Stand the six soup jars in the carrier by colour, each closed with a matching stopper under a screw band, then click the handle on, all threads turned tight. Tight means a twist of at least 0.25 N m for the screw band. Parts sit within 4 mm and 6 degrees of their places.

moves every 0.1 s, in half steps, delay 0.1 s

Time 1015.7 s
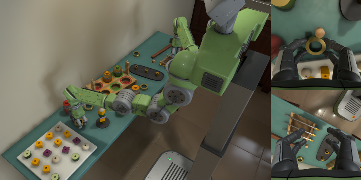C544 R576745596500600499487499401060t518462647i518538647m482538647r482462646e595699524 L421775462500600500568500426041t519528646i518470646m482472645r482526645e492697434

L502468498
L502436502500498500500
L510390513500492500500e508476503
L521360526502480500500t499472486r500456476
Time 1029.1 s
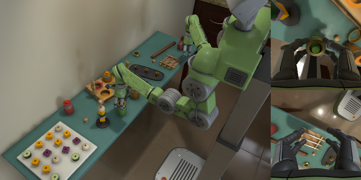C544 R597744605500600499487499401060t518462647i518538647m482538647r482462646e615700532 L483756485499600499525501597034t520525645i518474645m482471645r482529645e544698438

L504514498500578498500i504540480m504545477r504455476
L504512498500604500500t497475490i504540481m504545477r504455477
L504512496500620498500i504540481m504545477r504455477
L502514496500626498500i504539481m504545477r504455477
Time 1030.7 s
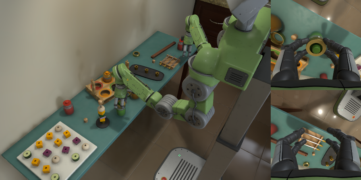C544 R597744604500600499487499401060t518462647i518538647m482538647r482462646e615700532 L483757485499600500468499405034t519525646i518475645m482472645r482530645e543710439

L502512498500626498500i505541479m504546475r504452474
L502512500498626500500i505541479m504546475r504452474
L504512500500626500500i505541479m505546475r504452474
L504512500500626498500i505541479m505546475r505452474
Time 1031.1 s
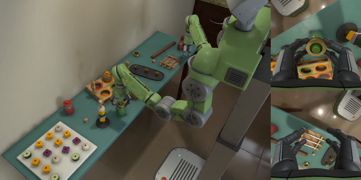C544 R597744604500600499487499401060t518462647i518538647m482538647r482462646e615700532 L483757485499600500407499464034t519525646i518475645m482472645r482530645e542713439

L504512498498626498500i505540479m505546475r505452474
L506512497498626500500i505540479m505546475r505452474
L506512497500626500500i505541479m505546475r505452474
L506512497500626498500i505541479m505546475r505452474
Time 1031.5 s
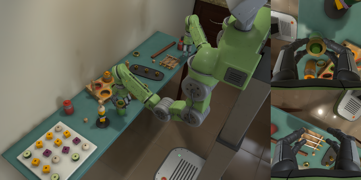C544 R597744605500600499487499401060t518462647i518538647m482538647r482462646e615700532 L482757485499600500413499549034t519525646i518475645m482472645r482530645e541716440

L505512495498620498500i505540479m505546475r505452474
L505510495498606498500i505540479m505546475r505452474
L505512495498582498500i505541479m505546475r505452474
L505512493500546498500i505541479m505546475r505452474
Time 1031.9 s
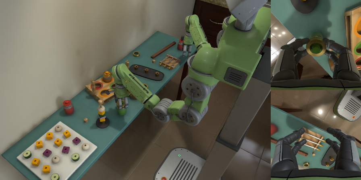C544 R597745605500600499487499401060t518462647i518538647m482538647r482462646e615700532 L483757486499600500473500596034t519525646i518475645m482472645r482530645e541719441

Li505541479m505546475r505452474
L503510494i505541479m505546475r505452474
Li505541479m505546475r505452474
L503506494i505541479m505546475r505452474
L502496496i505541479m505546475r505452474
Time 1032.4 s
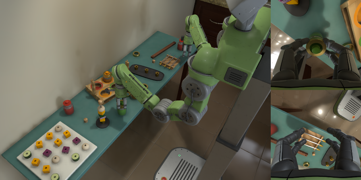C544 R597745605500600499487499401060t518462647i518538647m482538647r482462646e616700532 L483757486500600500485500599034t519525646i518475645m482472645r482530645e541719441

L502490498498488500500i505540479m505546475r505452474
L500488498500458500500i505541479m505546475r505452474e500494502
L500490498500424500500i505541479m505546475r505452474e500488500
L502494498500398500500i506540479m505546475r505452474
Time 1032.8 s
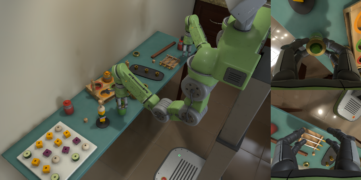C544 R597745605500600499487499401060t518462647i518538647m482538647r482462646e615700532 L483756486500600500466500594034t519525646i518475645m482472645r482530645e541718441

L502496500500384502500i506540479m505546475r505452474
L502502498500378502500i506540479m505546475r505452474
L500498498500378500500i506540479m505546475r505453474
L502498498502378500500i506540479m505546475r505452474
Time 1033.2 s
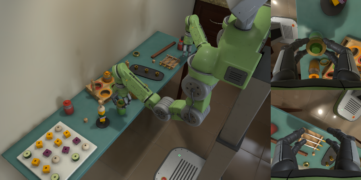C544 R597744605500600499487499401060t518462647i518538647m482538647r482462646e616699532 L483756486500600499408500540034t519525646i518475645m482472645r482530645e542715440

L502496498500378500500i506540479m505546475r505452474
L502498498500378500500i506540479m505546475r505452474
L500496498500376502500i506540479m505546475r505452474
L502498498500378502500i506540479m506546475r505452474
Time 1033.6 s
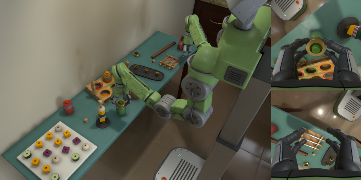C544 R597744605500600499487499401060t518462647i518538647m482538647r482462646e616699532 L483756486500600500410500456034t519525646i518475645m482472645r482530645e542711440

L502496500502378500500i506540479m506546475r505452474
L502498498502378500500i506540480m506546476r505452474
L500498498500382500500i506540480m506546476r506452474
L502502498500396500500i506540480m506546476r506452474
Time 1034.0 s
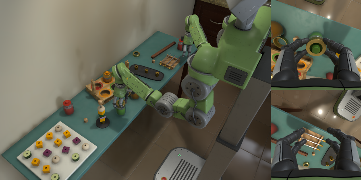C544 R597744605500600499487499401060t518462647i518538647m482538647r482462646e616699532 L483756486500600500476500403034t519525646i518475645m482472645r482530645e543706439

L502506498500420500500i506540479m506546475r506453474
L502516496500458500500i506540479m506546475r506453474
L504526496500486502500i506540480m506546476r506453474e504518498
L505538491i506540480m506546476r506452474e505524495
